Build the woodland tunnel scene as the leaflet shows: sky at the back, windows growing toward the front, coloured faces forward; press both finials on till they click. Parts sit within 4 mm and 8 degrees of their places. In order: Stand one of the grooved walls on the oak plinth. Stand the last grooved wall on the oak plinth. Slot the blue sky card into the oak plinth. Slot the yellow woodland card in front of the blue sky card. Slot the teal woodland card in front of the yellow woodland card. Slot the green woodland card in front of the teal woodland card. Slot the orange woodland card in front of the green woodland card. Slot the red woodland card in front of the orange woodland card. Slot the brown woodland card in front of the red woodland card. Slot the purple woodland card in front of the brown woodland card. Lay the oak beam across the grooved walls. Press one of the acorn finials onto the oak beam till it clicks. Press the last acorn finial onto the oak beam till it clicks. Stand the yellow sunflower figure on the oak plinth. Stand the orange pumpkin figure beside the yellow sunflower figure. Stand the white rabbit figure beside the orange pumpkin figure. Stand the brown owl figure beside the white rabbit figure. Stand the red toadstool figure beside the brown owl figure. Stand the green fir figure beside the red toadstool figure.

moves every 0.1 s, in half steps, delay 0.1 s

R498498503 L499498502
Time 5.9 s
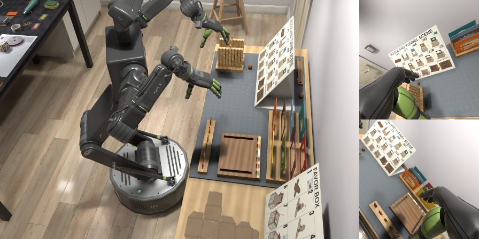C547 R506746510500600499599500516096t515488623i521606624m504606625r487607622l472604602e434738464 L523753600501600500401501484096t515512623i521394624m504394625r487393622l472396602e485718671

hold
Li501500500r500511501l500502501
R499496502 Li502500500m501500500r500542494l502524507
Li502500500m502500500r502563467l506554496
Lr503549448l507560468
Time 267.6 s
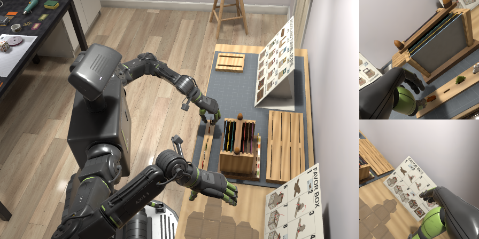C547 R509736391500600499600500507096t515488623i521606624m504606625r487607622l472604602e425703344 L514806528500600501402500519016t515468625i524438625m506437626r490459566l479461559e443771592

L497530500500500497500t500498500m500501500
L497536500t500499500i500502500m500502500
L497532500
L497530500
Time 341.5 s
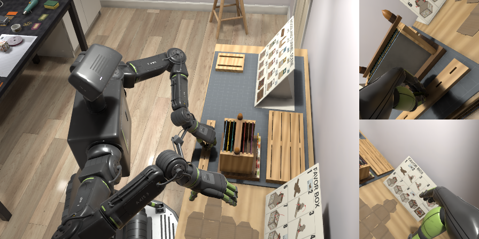C547 R509736391500600499600500507096t515488623i521606624m504606625r487607622l472604602e425703344 L509817502503598522404497526000t515461625i524446626m507447625r490459561l479460555e477753573

hold
L497500500
L499504502499498502500
L499504502499496502500
L499504502499494502500
hold
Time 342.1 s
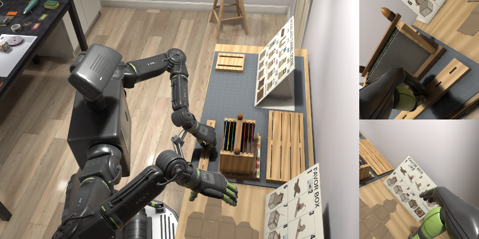C547 R509736391500600499600500507096t515488623i521606624m504606625r487607622l472604602e425703344 L509818502501598521403496524000t515461625i524446626m507447625r490459561l479460555e478754573

hold
hold
L497498500
L497498498
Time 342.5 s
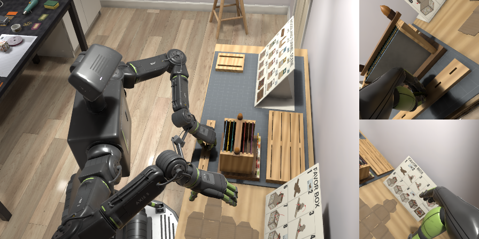C547 R509736391500600499600500507096t515488623i521606624m504606625r487607622l472604602e425703344 L509819501501598521403496523000t515461625i524446626m507447625r490459561l479460555e478754573

hold
L497498498
L498498499499502502500
hold
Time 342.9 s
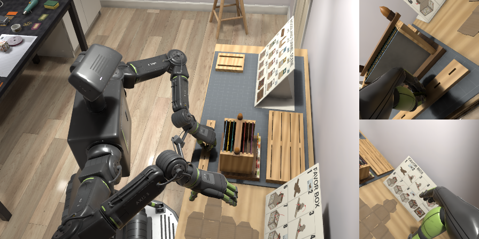C547 R509736391500600499600500507096t515488623i521606624m504606625r487607622l472604602e425703344 L509819500500598521403495524000t515461625i524446626m507447625r490459561l479460555e478755572

L498498503496500499500
L498500503493498500500
L498500503492500501500
L499500504492500501500
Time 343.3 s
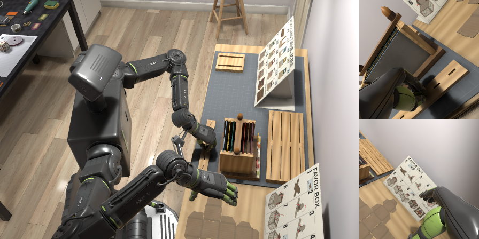C547 R509736391500600499600500507096t515488623i521606624m504606625r487607622l472604602e425703344 L509819501500599517403496524000t515461625i524447626m507447625r490459561l479460555e476755574

L499500504492500501500
L499498504492500501500
L499498504493500502500
L498500503493500502500
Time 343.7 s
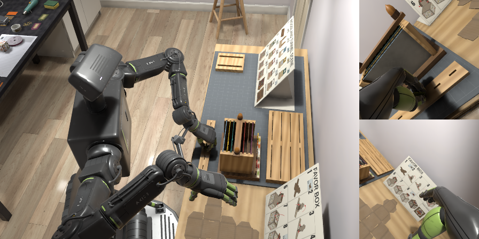C547 R509736391500600499600500507096t515488623i521606624m504606625r487607622l472604602e425703344 L509819501499599512403496524000t515461625i524447626m507447625r490459561l479460555e474755577

L498500503492500501500
L498498506493498500500
L498498506493498500500
L499500504492500501500t502494498
